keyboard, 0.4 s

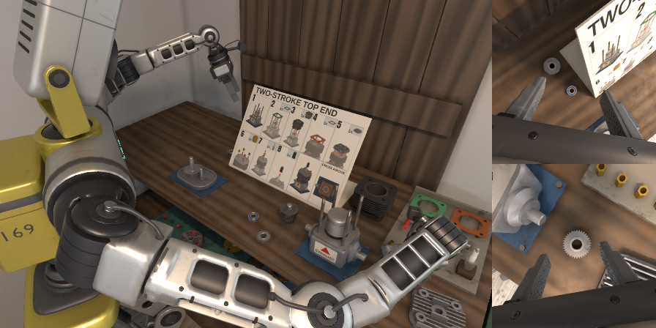R 322 620 465, -4 93 37, 100 1 8, 67. L -42 440 1074, 38 92 0, -1 0 -100, 74. Base. Camera 679, -1 57 82, 100 1 0

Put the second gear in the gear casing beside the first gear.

R> d1 f15 w5 L> a14 f66 w55 e5
